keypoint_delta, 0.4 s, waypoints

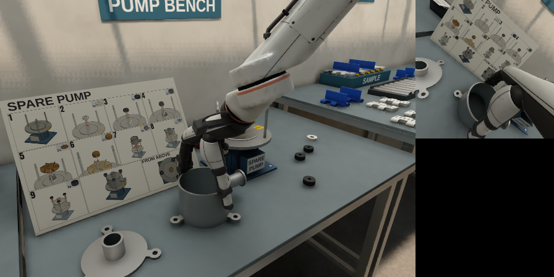R -12 350 527, 1 100 0, -61 0 79, 133, tips 21 -10 177, 34 144 178, 9 144 178, -14 57 93, -30 56 84. Base. Camera 426, -1 41 91, 100 1 0

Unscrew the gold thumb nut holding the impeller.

R500455500493501502505501497t500505500i500494500m500495500r500500500l500499501 B500500500
